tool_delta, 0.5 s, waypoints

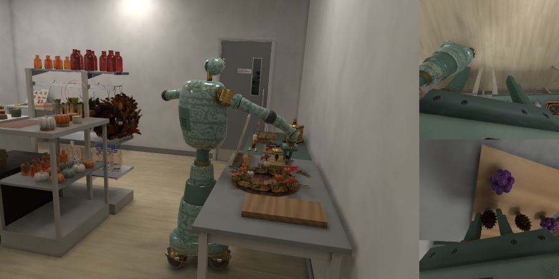R 613 619 2234, -7 97 25, -97 -1 -25, 31. L -102 359 2756, 0 100 0, 45 0 89, 80. Base. Camera 683, 1 22 98, 100 -4 0

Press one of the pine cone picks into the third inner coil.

R488504439500500500490 L500500500
